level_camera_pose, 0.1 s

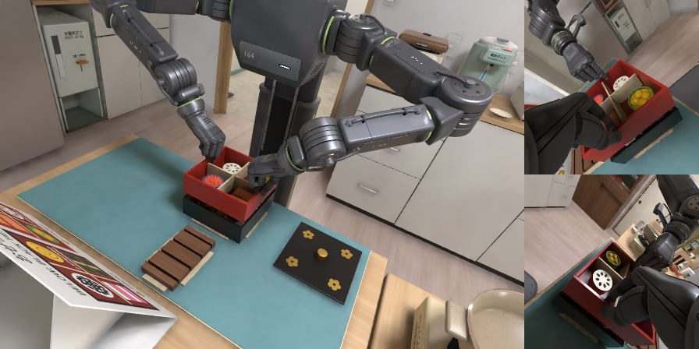R -57 428 627, 0 100 0, 88 0 -47, 0, tips 15 32 104, 16 45 106, 5 38 53, -9 36 47, -18 35 43. L 70 426 524, -1 100 1, 88 1 -47, 0, tips 13 -33 105, 14 -46 106, 6 -38 53, -9 -36 47, -18 -35 43. Base. Camera 1281, 10 59 80, 99 -17 0
R486607407500600500588500453000t500500500i500500500m500500500r500500500l500500500 L517607381499600501588501453000t500500500i500500500m500500500r500500500l500500500 B500500500

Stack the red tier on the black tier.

Rt502513495i500485493m500500501 L517607381499600500588501453000t503488496i502514494m500501501
